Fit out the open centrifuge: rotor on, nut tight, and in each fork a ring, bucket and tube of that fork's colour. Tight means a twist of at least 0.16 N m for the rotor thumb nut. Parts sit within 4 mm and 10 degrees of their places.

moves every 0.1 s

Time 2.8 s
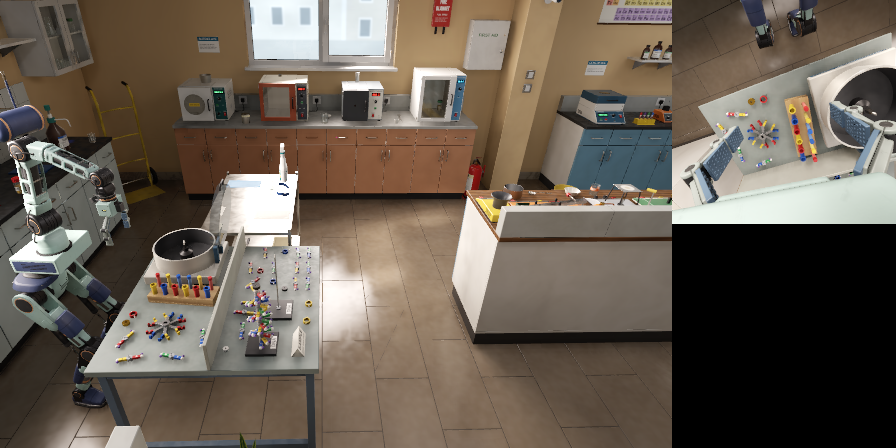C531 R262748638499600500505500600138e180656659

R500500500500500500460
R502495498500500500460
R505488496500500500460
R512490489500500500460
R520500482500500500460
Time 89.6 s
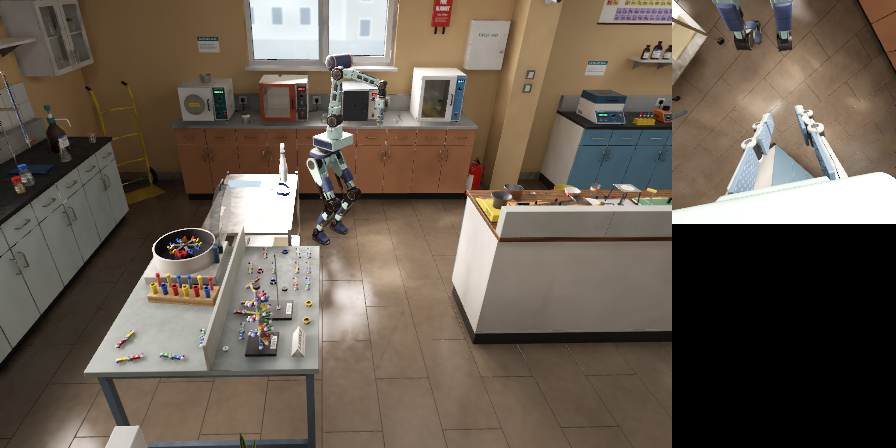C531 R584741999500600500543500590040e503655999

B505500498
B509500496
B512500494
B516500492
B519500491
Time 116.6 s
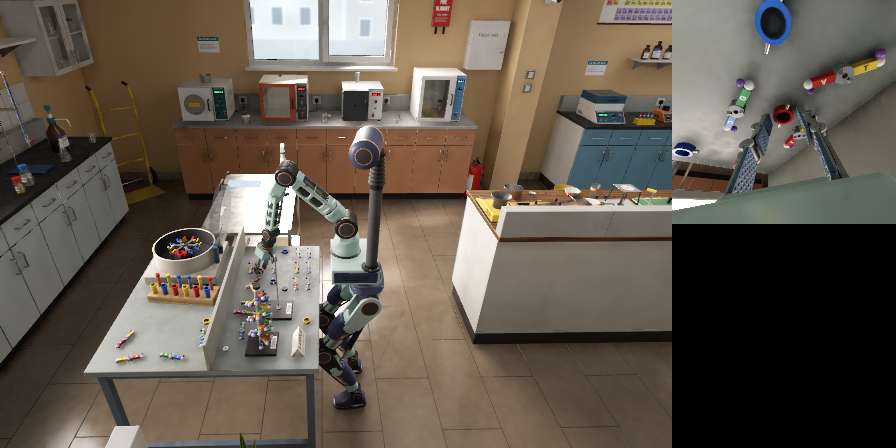C531 R403832695472593522437500422043e447684666

hold
hold
R500500500500500500493
hold
R499498500
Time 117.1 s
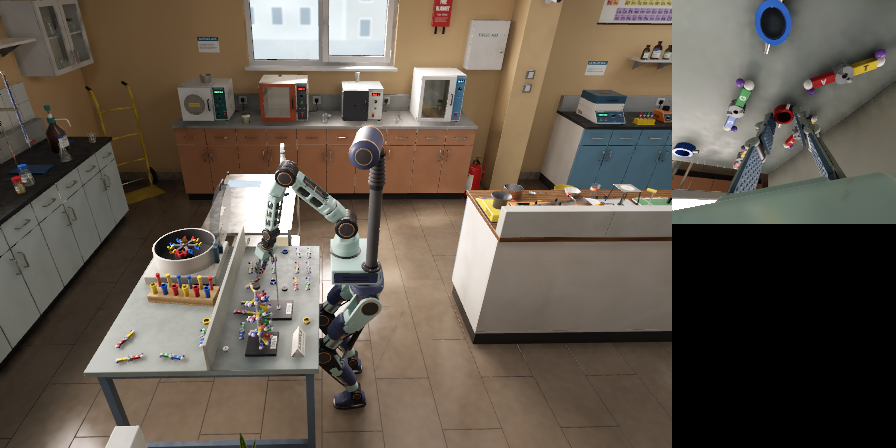C531 R403832695472593522437500422033e447684666

R499486498500498500500
R499472493500495500500
R496460480500491500500
R491454467500487500500
R485452459501484500500
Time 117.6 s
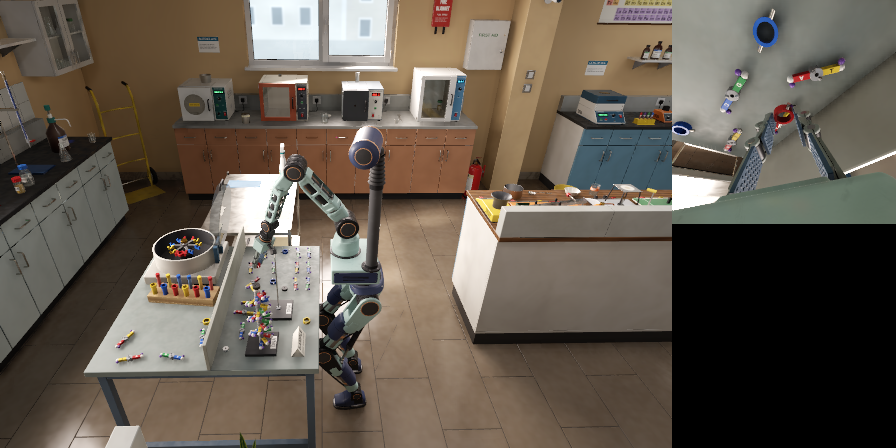C531 R401816687469593518448499415033e460673658

R480456457501482500500
R474458456500480500500
R470462455500479499500
R466468454500478500500
R462475452500477500500
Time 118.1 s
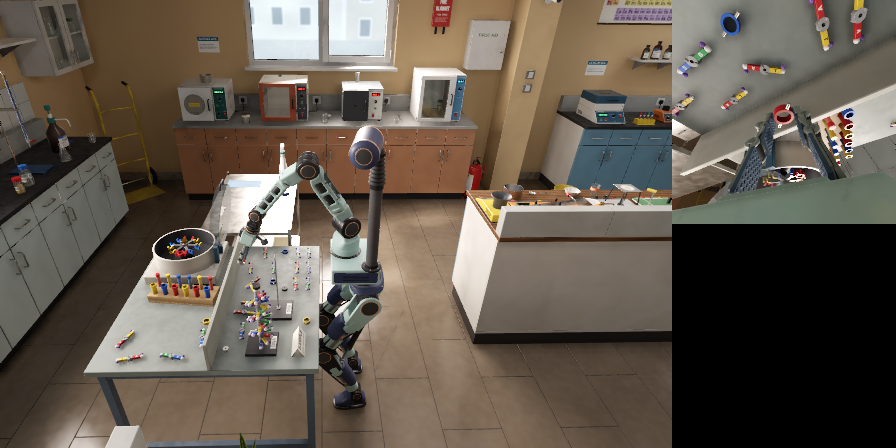C531 R387795663465593506483500401033e472667649

R459484451500476500500e486508497
R457493451499476501500e477514496
R457504450499476501500e470520498
R457513452499477501500
R458522455499478501500
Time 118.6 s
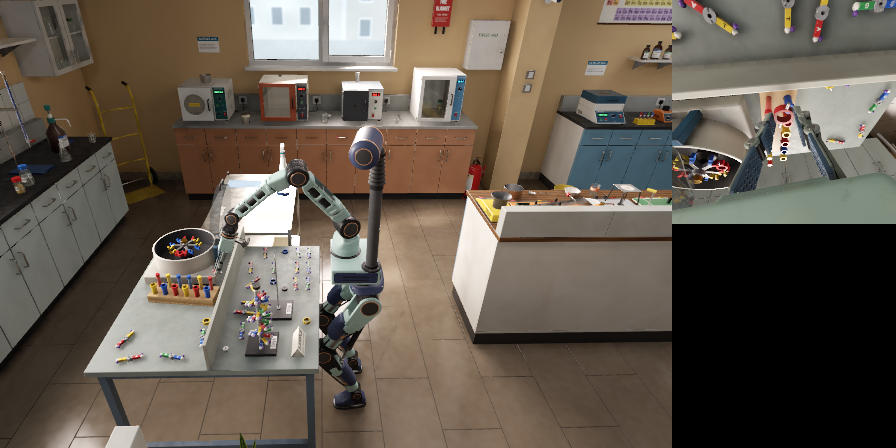C531 R364793637466594491527500404033e458676646

R459530457499478501500
R461537461499478501500
R463541464499479501500
R465546466499481502500
R468548469499483502500
